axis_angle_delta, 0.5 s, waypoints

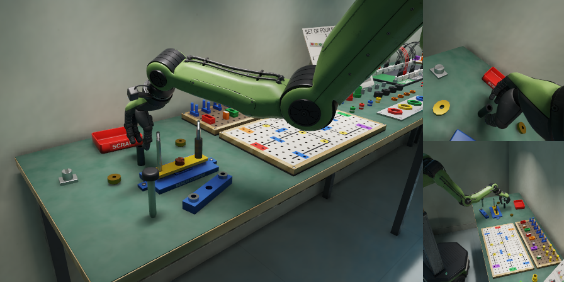R 599 -346 824, 0 0 -100, 86 -51 0, 33, tips 15 23 124, 23 71 126, 6 70 125, -10 42 61. Base. Camera 208 303 1174, 28 -86 -42, -95 -32 2

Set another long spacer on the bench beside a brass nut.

position: -12.3 -3.4 7.6; rotation: 0.02 0.01 -1.00 22.7; gripper: 3.3; thumb: 0.0 -0.1 0.0; index: 0.0 0.1 0.0; middle: 0.0 0.0 0.0; ring: 0.0 -0.1 0.4
base: 0.0 0.0 0.0
